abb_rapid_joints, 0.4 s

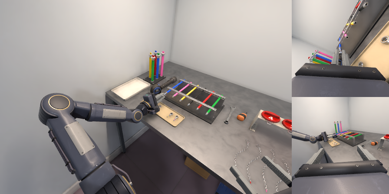R joints 5 -3 1 142 102 53 32, 375 -69 145, 58 81 -7, 81 -58 -3, 110. L joints -98 -41 -113 118 -33 -34 81, 563 373 75, 100 -6 -2, -4 -39 -92, 9. Torso joints 340. Camera 37 56 546, 60 50 -62, 64 -77 0
T_ROB_R: MoveAbsJ [5.2,-3.0,0.5,142.2,101.8,53.4,32.4], vmax, fine, tool0;
T_ROB_R: g_MoveTo 110.0;
T_ROB_L: MoveAbsJ [-98.1,-41.2,-113.3,118.0,-33.0,-34.3,80.6], vmax, fine, tool0;
T_ROB_L: g_MoveTo 8.7;
Set_torso [339.9];

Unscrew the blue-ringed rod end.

T_ROB_R: MoveAbsJ [5.3,-2.8,0.5,142.3,101.9,53.4,32.1], vmax, fine, tool0;
T_ROB_L: MoveAbsJ [-92.7,-54.5,-100.3,118.0,-18.9,-27.6,104.4], vmax, fine, tool0;
T_ROB_L: g_MoveTo 0.0;
Set_torso [340.8];
